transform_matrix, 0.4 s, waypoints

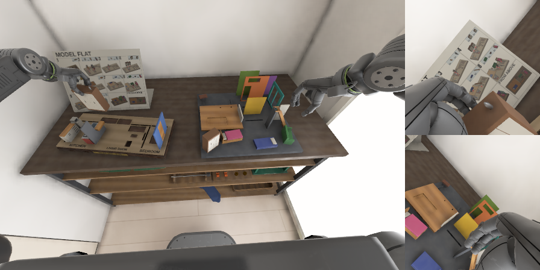R 443 -310 293, 0 0 -100, 98 17 0, 29, tips 13 19 105, 20 60 105, 6 60 105, -8 34 56, -18 33 50. L 671 444 225, 11 5 -99, -98 16 -10, 31, tips 12 -17 104, 20 -60 105, 5 -61 105, -9 -36 47, -18 -35 43. Base. Camera 129 -4 589, 61 -3 -79, -6 -100 0
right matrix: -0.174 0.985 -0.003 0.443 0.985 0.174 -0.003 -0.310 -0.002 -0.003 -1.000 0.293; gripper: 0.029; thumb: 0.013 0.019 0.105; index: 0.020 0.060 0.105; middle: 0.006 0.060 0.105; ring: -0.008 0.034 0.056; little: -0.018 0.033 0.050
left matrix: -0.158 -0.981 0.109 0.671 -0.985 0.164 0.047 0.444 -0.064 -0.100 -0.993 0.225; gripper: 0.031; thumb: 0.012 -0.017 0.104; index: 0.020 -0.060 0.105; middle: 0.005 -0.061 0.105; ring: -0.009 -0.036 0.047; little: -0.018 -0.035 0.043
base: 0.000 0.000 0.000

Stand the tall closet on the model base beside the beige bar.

right matrix: -0.174 0.985 -0.003 0.442 0.985 0.174 -0.003 -0.310 -0.002 -0.003 -1.000 0.293; little: -0.017 0.033 0.050
left matrix: -0.158 -0.981 0.109 0.670 -0.985 0.164 0.047 0.444 -0.064 -0.100 -0.993 0.154; gripper: 0.016; thumb: 0.013 -0.035 0.099; index: 0.019 -0.051 0.103; middle: 0.005 -0.052 0.103
